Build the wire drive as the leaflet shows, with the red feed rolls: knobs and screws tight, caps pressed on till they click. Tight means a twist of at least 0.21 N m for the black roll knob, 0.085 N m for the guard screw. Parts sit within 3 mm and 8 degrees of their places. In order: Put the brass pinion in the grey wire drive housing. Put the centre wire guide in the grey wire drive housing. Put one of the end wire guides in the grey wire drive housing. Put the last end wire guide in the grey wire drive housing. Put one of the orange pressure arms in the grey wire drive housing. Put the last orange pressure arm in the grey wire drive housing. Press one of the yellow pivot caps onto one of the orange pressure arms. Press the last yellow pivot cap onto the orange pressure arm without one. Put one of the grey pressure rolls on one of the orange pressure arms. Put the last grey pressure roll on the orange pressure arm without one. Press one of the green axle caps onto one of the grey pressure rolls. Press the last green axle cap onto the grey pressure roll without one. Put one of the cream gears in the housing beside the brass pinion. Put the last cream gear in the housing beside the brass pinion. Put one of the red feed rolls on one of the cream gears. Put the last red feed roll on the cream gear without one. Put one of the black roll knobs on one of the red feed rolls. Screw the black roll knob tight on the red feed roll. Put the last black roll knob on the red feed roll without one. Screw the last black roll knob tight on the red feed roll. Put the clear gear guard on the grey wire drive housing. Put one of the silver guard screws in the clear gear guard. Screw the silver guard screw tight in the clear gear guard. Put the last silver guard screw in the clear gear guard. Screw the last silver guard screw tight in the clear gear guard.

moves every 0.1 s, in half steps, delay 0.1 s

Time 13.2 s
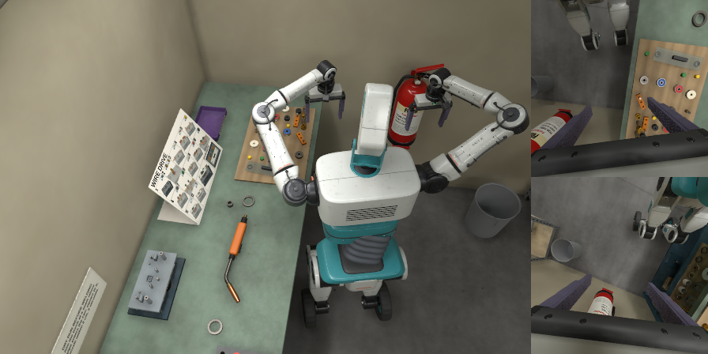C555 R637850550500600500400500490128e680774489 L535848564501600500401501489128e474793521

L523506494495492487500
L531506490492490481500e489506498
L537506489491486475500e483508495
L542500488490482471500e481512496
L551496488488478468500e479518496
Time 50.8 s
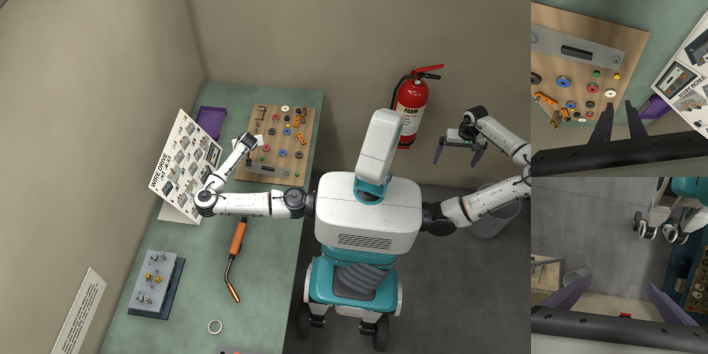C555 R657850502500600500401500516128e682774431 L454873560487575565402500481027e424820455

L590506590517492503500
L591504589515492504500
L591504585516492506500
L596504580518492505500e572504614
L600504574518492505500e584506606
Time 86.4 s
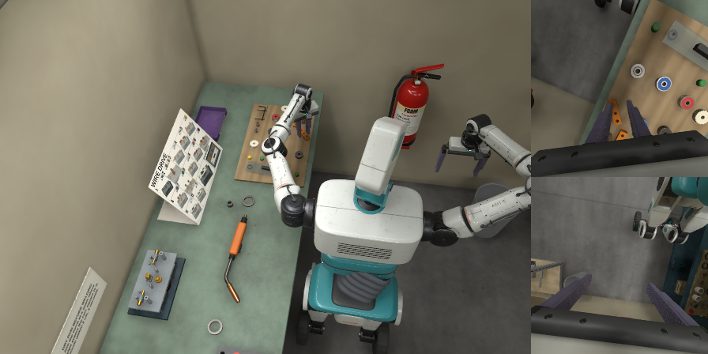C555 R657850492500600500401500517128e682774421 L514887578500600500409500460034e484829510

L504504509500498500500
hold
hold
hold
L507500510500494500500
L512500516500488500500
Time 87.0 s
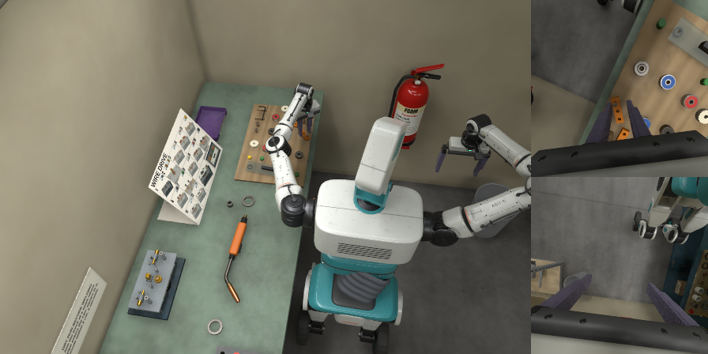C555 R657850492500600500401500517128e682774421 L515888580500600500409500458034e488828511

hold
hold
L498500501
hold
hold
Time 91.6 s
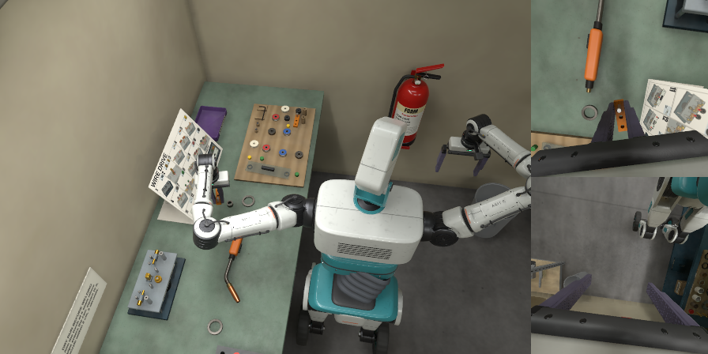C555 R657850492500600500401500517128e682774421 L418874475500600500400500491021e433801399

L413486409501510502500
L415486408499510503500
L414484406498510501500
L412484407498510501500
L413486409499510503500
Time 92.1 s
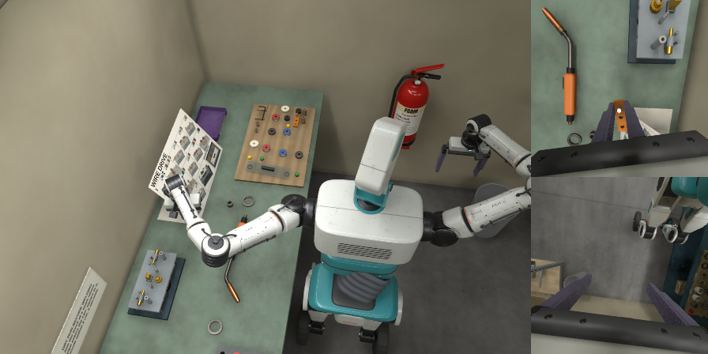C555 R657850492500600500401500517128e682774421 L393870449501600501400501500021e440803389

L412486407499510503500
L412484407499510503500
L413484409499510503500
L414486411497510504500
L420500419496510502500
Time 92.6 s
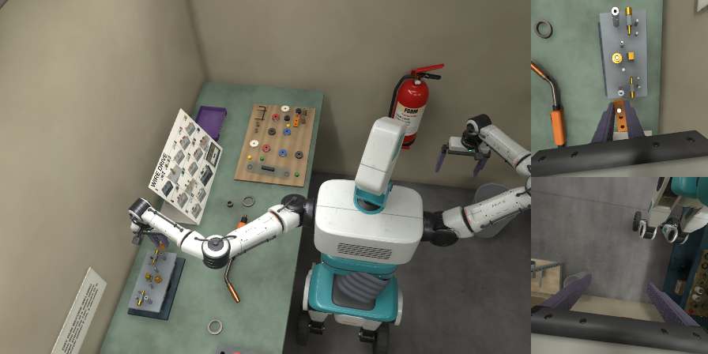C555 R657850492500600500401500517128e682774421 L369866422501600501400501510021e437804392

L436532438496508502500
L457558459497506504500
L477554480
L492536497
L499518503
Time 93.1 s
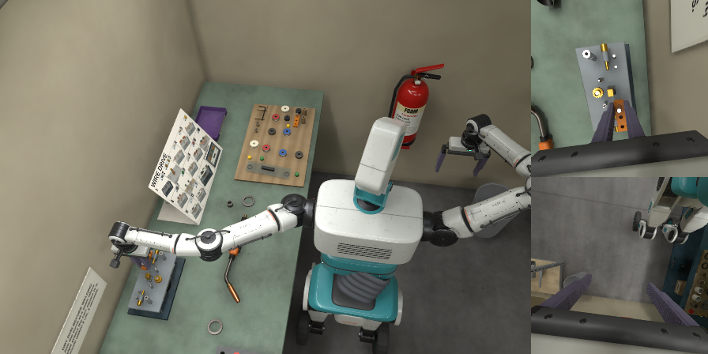C555 R656850492500600500401500517128e682774421 L357876409500600500401500515021e432812399

hold
hold
L498498505
L497498508
L498500505
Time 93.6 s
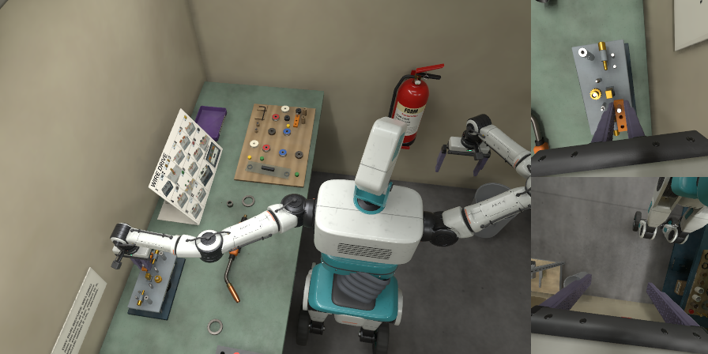C555 R657850492500600500401500517128e681774421 L357877410499600500401499515021e432812399

L498502501
L500506500
L500508500
L499506498
L500506500
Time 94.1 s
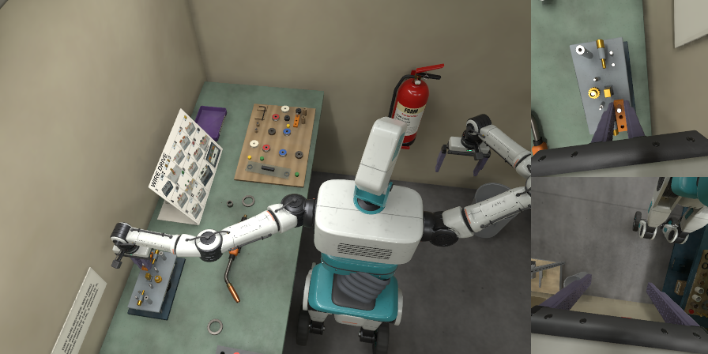C555 R657850492500600500401500517128e681774421 L357879410499600500401499515021e431813399

L500504500
hold
L500500500502500499500
hold
hold
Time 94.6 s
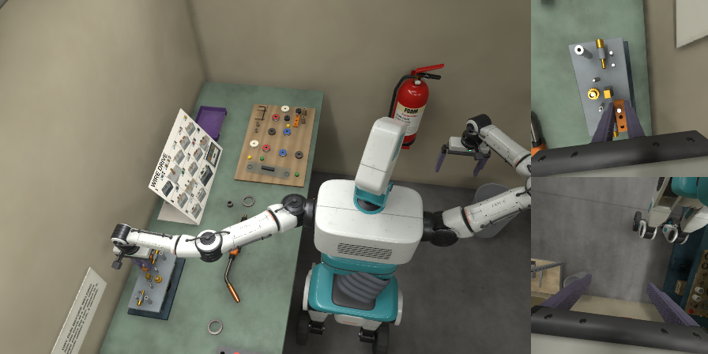C555 R657850492500600500401500517128e681774421 L357880410500600500401500515021e431813400

L501510502
L501520502
L498520501
L498514501
L500508500
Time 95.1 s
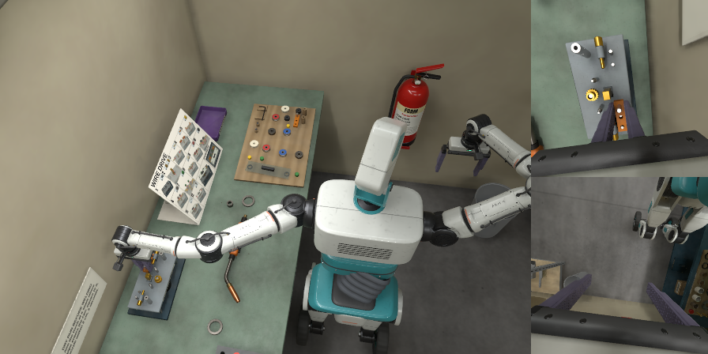C555 R657850492500600500401500517128e682774421 L357883410500600500401500515021e431815400

hold
hold
L500500500500500500514
L500500500500500500512
hold
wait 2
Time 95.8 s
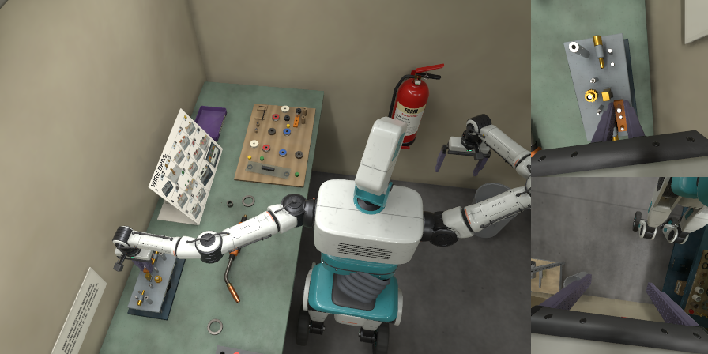C555 R657850492500600500401500517128e682774421 L357884410500600500401500516033e431815399

L500500500
L500498500
L500480500
L500458500
L502438499
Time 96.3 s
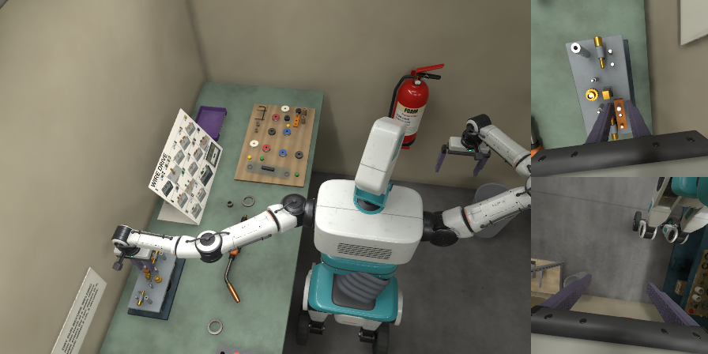C555 R657850492500600500401500517128e681774421 L357879410500600500401500515033e431813400

L506428499
L527436496
L546456493e536470447
L545482491e533482450
L533502495e523494466
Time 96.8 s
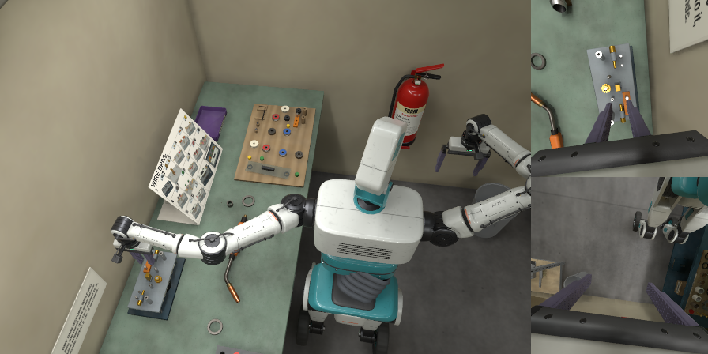C555 R657850492500600500401500517128e682773421 L364865409499600500401499515033e437805391

L517508498
L504502500
hold
hold
hold
B508500500
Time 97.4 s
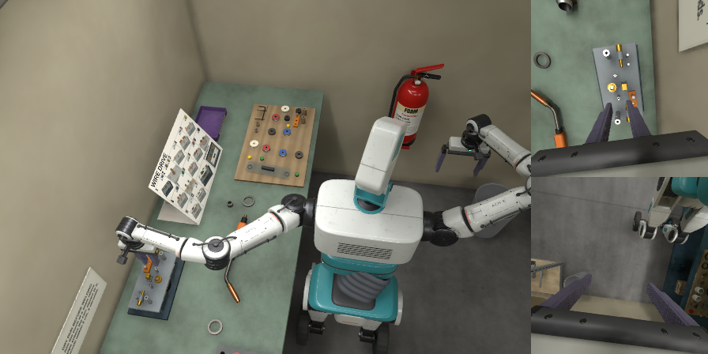C555 R657850492500600500401500517128e682774421 L366866409500600500401500515033e439805389

B523500500
B538500500
B549500500
L501500502 B553500500
B552500500
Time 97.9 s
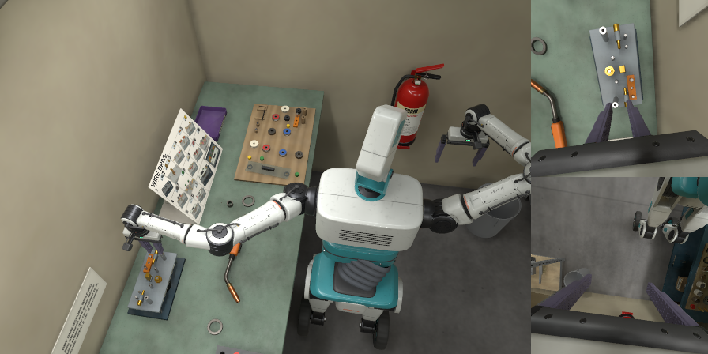C555 R660850510500600500401500517128e685774442 L370866427500600500401500515033e442805410

B545500499
B533500499
B517500500
hold
hold
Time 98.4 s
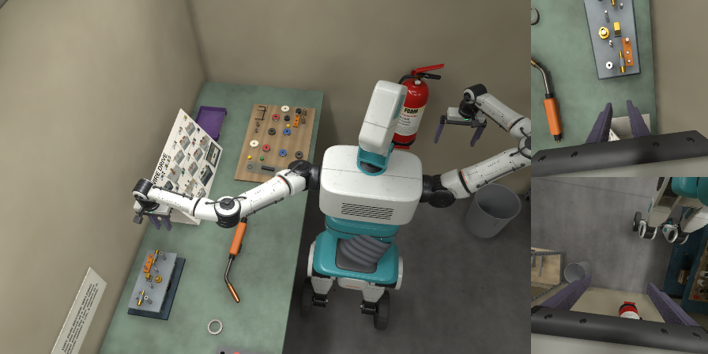C555 R663851528500600500401500517128e688773457 L373866446500600500401500516033e445805425

hold
hold
hold
hold
L512494514
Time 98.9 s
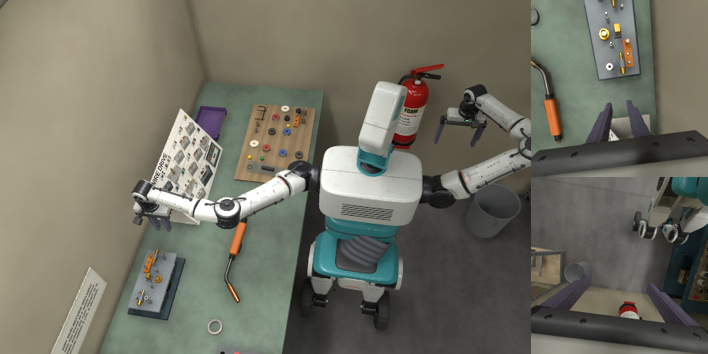C555 R663850527500600500401500517128e688774457 L373866444500600500401500516033e445805425

L528490533
L547496559
L565504582
L576510594
L577512598
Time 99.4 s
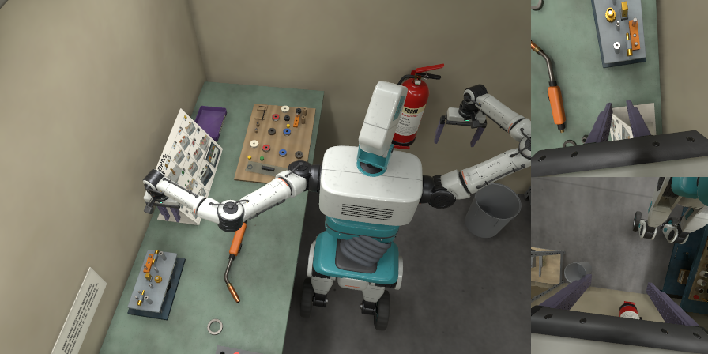C555 R663850527500600500401500517128e688773457 L387866463499600500401499516033e449803420

L578512600
L578510600501502497500
L578510600
L579512601
L580512599
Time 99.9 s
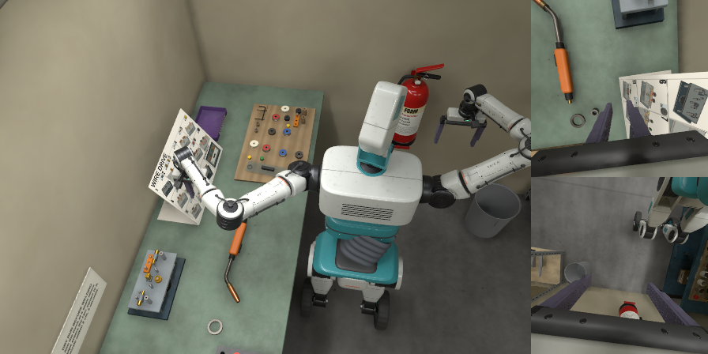C555 R663850527500600500401500517128e688773457 L406869487499600499401499516033e446802425

L580510599
L578510600
L578512600
L577512598502502499500
L577512598
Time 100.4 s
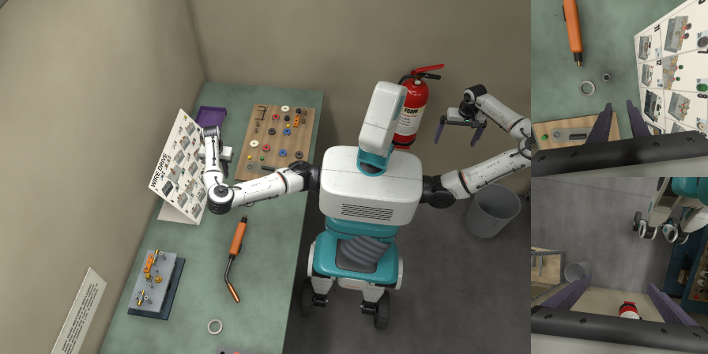C555 R663850527500600500401500517128e688773457 L428872515499600499401499517033e436801443

L577512598
L577510598e472538605
L577510598
L578510600
L577512598
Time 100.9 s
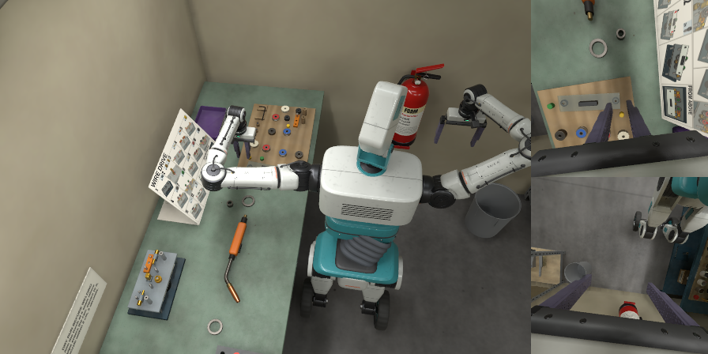C555 R663850527500600500401500517128e688773457 L450875543499600499401500517033e429812474

L577512598
L577512598
L580510599502502499500
L579510597e558544614
L577512598e565528604
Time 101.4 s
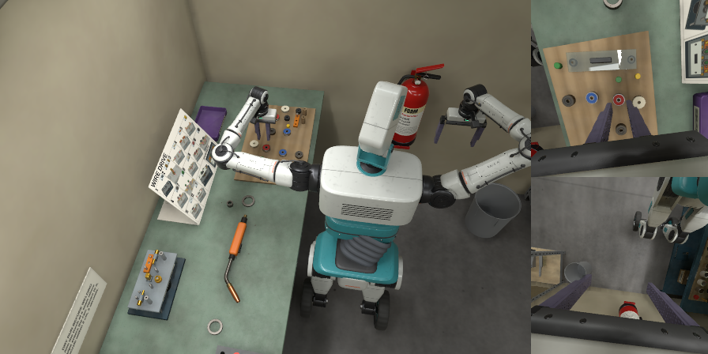C555 R663850527500600500401500517128e688773457 L472878570500600499402500518033e440828509

L577512598
L578510600
L578512600503502501500
L577512598
L571512590
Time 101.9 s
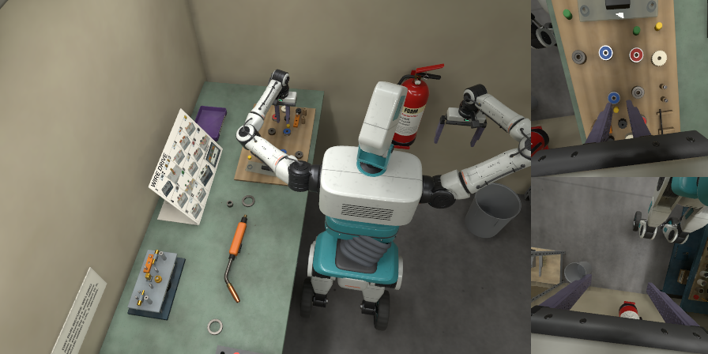C555 R663850527500600500401500517128e688774457 L494881598500600499402500518033e465831535

L562516581
L541528556
L520536531
L503526514
L498510505
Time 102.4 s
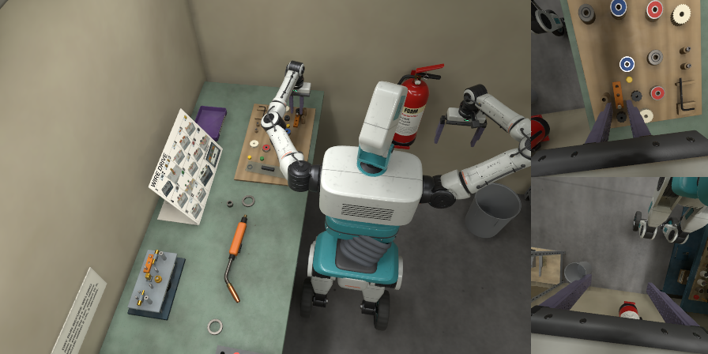C555 R663850527500600500401500517128e688774457 L506888613500600499402500518033e482830543

hold
hold
L501512502
L503524501
L503532501
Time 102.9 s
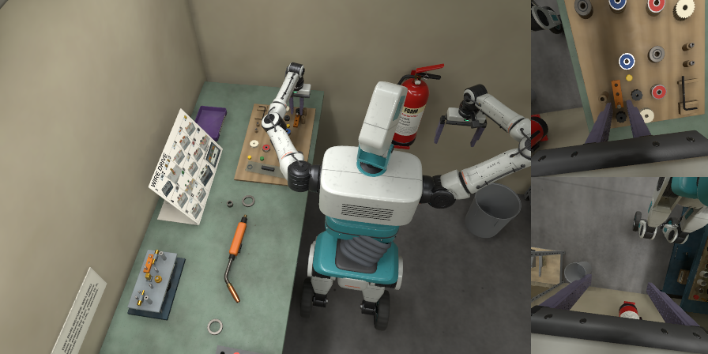C555 R663850527500600500401500517128e688774457 L506890613500600500402500518033e482832543

L500536500
L498532501
L500526500
L500514500
L500504500
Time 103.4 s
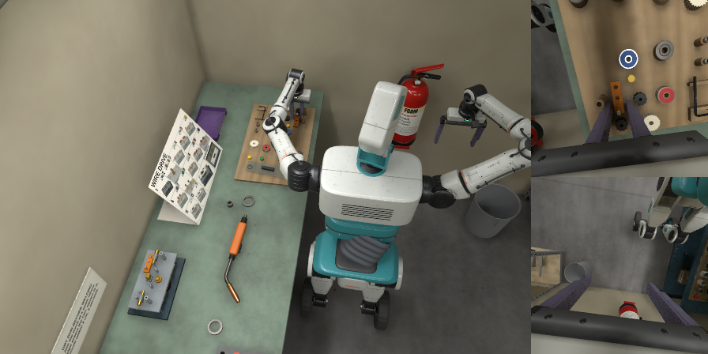C555 R663850527500600500401500517128e688774457 L506898613500600500402500518033e482835542

hold
hold
L500500500500500500467
hold
hold
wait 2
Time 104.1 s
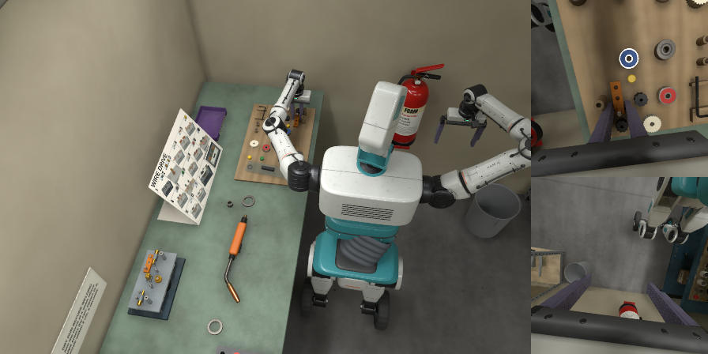C555 R663850527500600500401500517128e688774457 L506898613500600500402500518021e482835542

hold
L500496500
L500482500
L500464500
L501446502
L500436500e499462507
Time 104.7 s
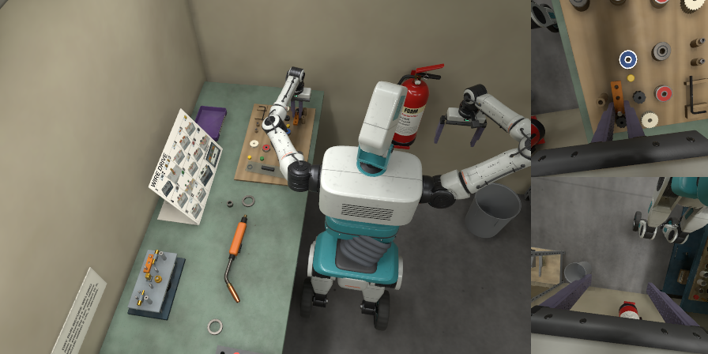C555 R663850527500600500401500517128e688774457 L506891614500600500402500518021e482832543

L500444500
L500462500
L500482500
L500494500
hold
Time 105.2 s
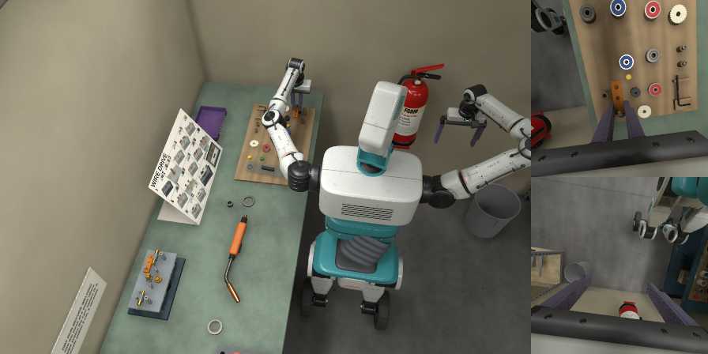C555 R663850527500600500401500517128e688774457 L506882614500600500402500518021e482827543

hold
B496500500
B487500500
B474500501
B461500501
B450500501
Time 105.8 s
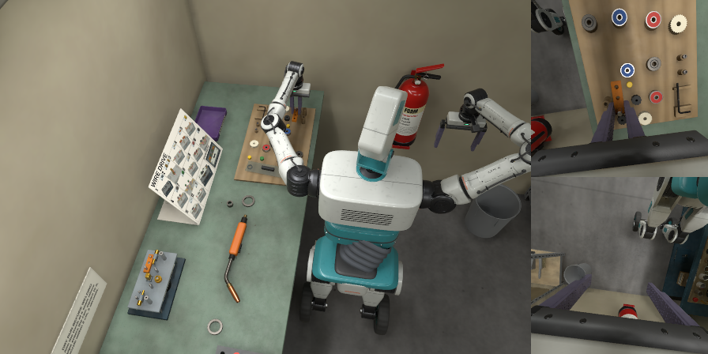C555 R661850517500600500401500517128e686774447 L504882603500600500402500518021e480827533

B444500501
B441500501
B441500501
B445500501
B452500501
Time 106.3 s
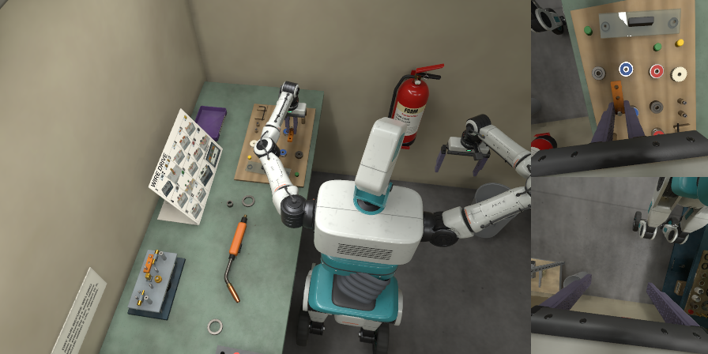C555 R655850485500600500401500517128e680774415 L498882571500600501402500518021e474827501

B461500501
B473500501
B487500500
L501502502
hold
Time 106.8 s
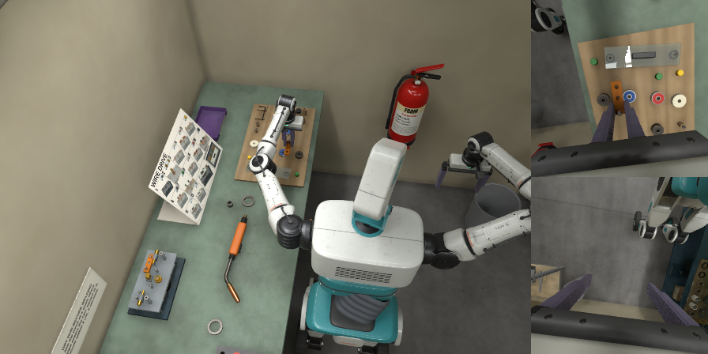C555 R653850473500600500401500516128e678774403 L496882558500600501402500518021e472827488

L500500500498500501500
hold
hold
hold
L496500497
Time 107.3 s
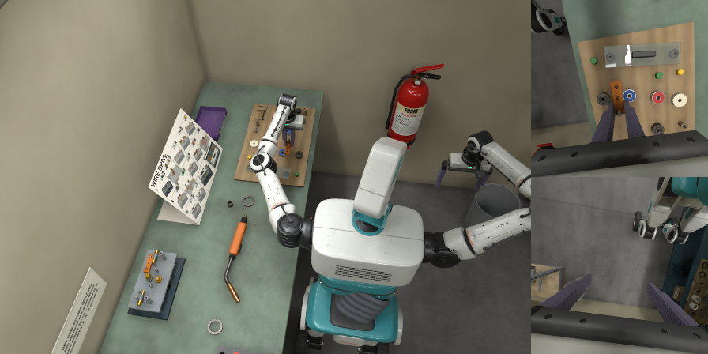C555 R653850473500600500401500516128e678774403 L496882558499600500402500518021e472827488

L484496481
L467494460
L444494436
L428492415
L420488408
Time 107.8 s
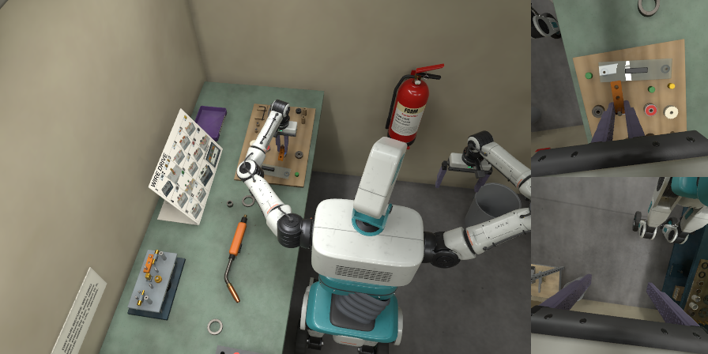C555 R653850473500600500401500516128e678774403 L484881545499600501402499518021e453831478

L419488406
L421490405
L418490404e419476406
L418488404497498499500
L421488405
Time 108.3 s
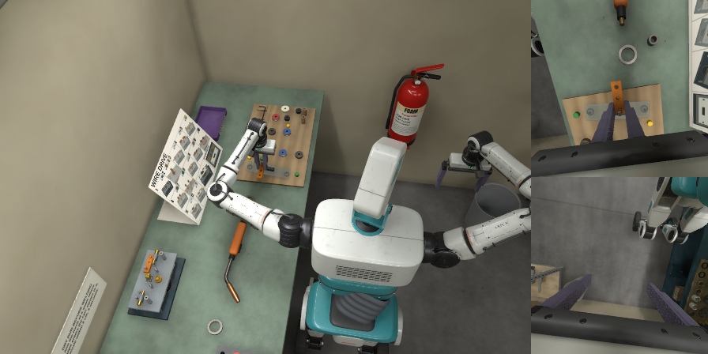C555 R653850473500600500401500516128e678774403 L462878519499600501401499517021e429827452

L419490406
L419490406
L419488406
L419488406
L420488408
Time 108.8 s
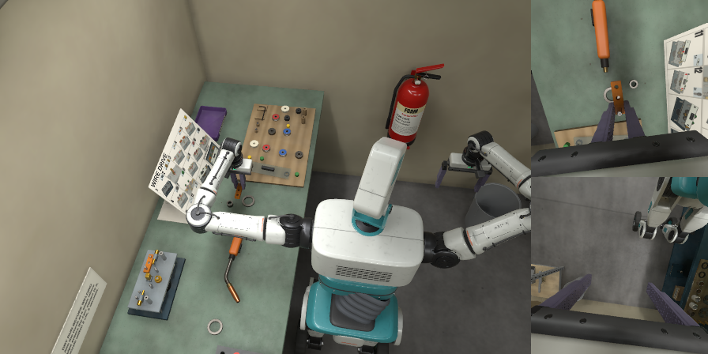C555 R653850473500600500401500516128e678774403 L437875490500600501401500517021e420812420

L420488408e509454389
L419490406e517466396
L419490406
L420488408
L420488408
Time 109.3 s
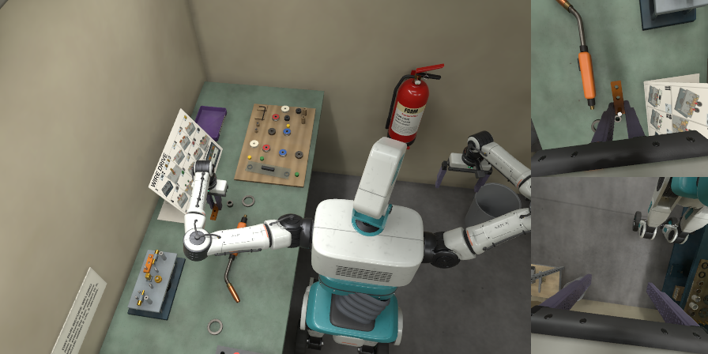C555 R653850473500600500401500516128e678774403 L417872466500600500401500517021e425802391

L420490408498498501500
L420490408
L420488408e525504450
L420488408
L419490406
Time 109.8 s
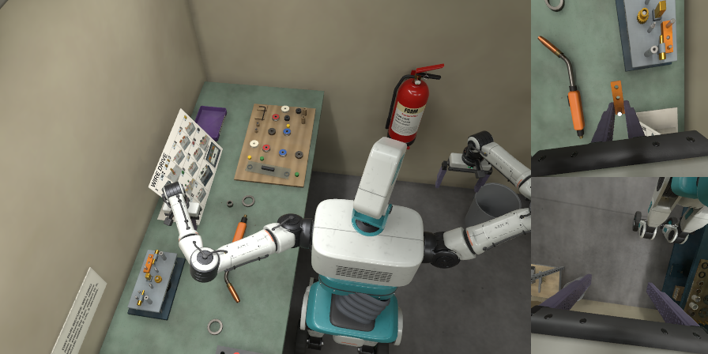C555 R653850473500600500401500516128e678774403 L394869440500600500401500516021e433801375

L419490406
L420488408
L420490408
L420490408
L420490408
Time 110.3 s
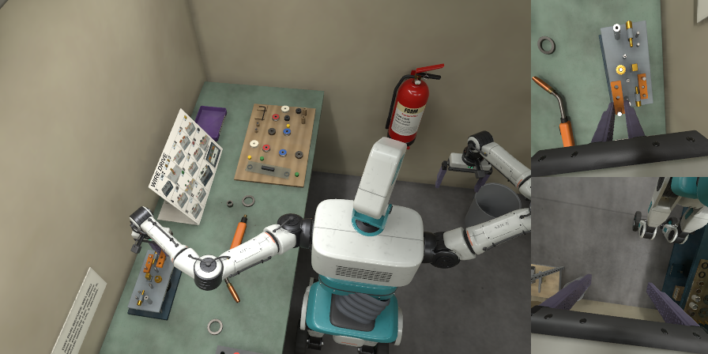C555 R653850473500600500401500516128e678774403 L372866414501600500401501516021e434802372

L419492410
L424500417
L442530435
L459558456
L477556480
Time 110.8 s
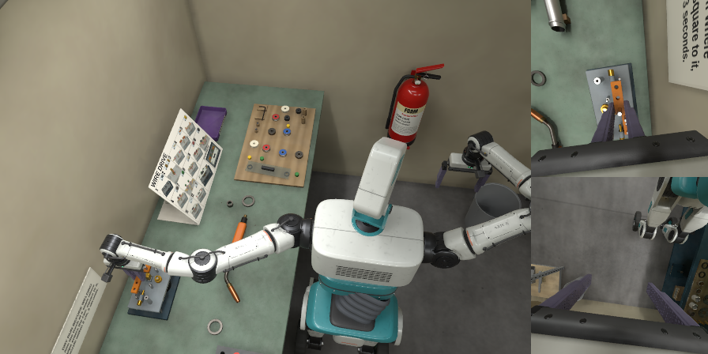C555 R653850473500600500401500516128e678774403 L355872393501600501401500516021e428809380

L492540497
L499518503
L501504502500498500500
hold
hold
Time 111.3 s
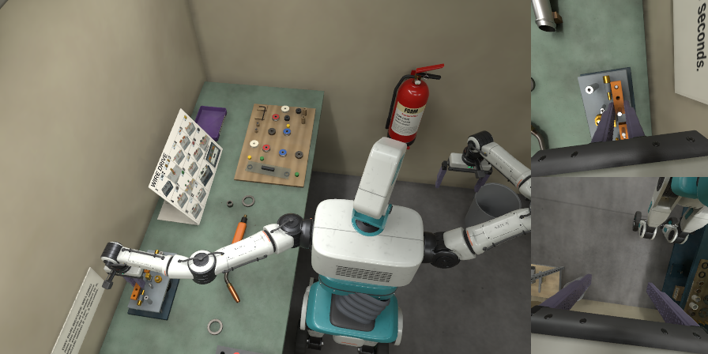C555 R653850473500600500401500516128e678774403 L354877392500600500401500515021e428811380

L499500503
hold
hold
L501502502500502500500
L502504504
L501506502
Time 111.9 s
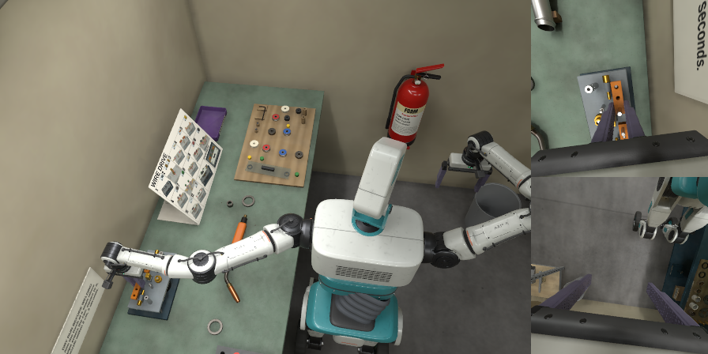C555 R653850473500600500401500516128e678774403 L354878393500600500401500516021e428812381

L500508500
L500508500
L500506500
hold
hold
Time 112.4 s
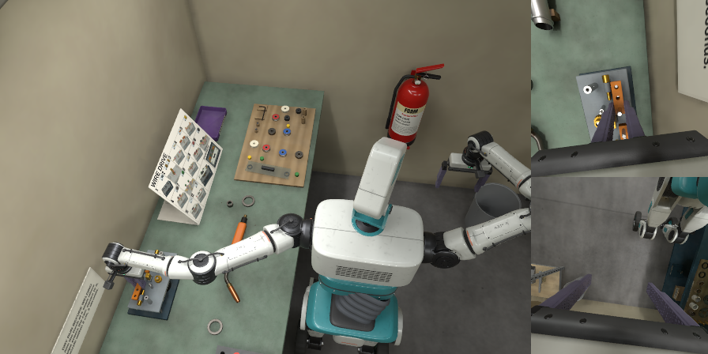C555 R653850473500600500401500516128e678774403 L354880393500600500401500516021e428812380

L500510500
L500522500
L500522500
L500514500
hold
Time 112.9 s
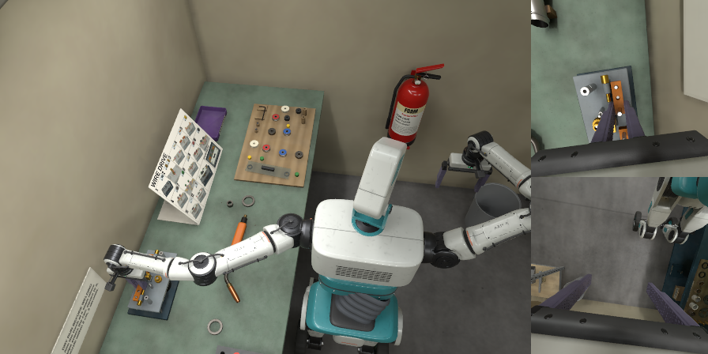C555 R653850473500600500401500516128e678774403 L354884393500600500401500516021e428815380

hold
hold
L500502500500500500515
L500502500500500500510
hold
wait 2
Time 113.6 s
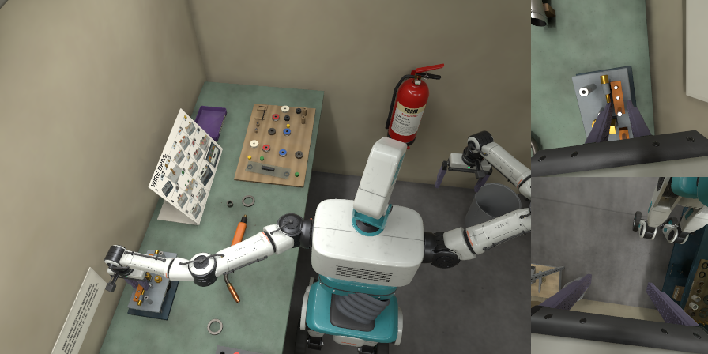C555 R653850473500600500401500516128e678774403 L354884393500600500401500516035e428815380

hold
L500484500
L498458501
L501430502
L505406506
